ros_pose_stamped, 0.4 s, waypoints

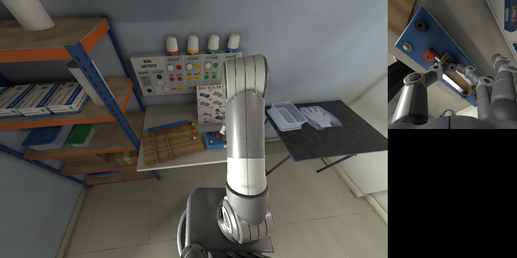R 578 -55 949, 0 0 -100, 79 -61 0, 18, tips 0 -22 175, 30 97 175, 0 19 177, -30 99 175. Base. Camera 15 158 1683, 61 1 -79, 2 -100 0
pose: {position: {x: 0.5775, y: -0.0553, z: 0.9491}, orientation: {x: -0.898, y: -0.439, z: 0.001, w: 0.001}}
gripper: {position: 0.0182}
thumb: {thumb_x: 0.0000, thumb_y: -0.0224, thumb_z: 0.1753}
index: {index_x: 0.0303, index_y: 0.0973, index_z: 0.1752}
middle: {middle_x: 0.0000, middle_y: 0.0191, middle_z: 0.1775}
ring: {ring_x: -0.0303, ring_y: 0.0993, ring_z: 0.1749}
base: {forward: 0.0000, left: 0.0000, turn_left: 0.000}

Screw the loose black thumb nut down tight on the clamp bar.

pose: {position: {x: 0.5775, y: -0.0543, z: 0.9502}, orientation: {x: -0.949, y: -0.315, z: 0.001, w: -0.004}}
gripper: {position: 0.0272}
thumb: {thumb_x: 0.0000, thumb_y: -0.0265, thumb_z: 0.1750}
index: {index_x: 0.0303, index_y: 0.1002, index_z: 0.1739}
middle: {middle_x: 0.0000, middle_y: 0.0236, middle_z: 0.1770}
ring: {ring_x: -0.0303, ring_y: 0.0991, ring_z: 0.1750}
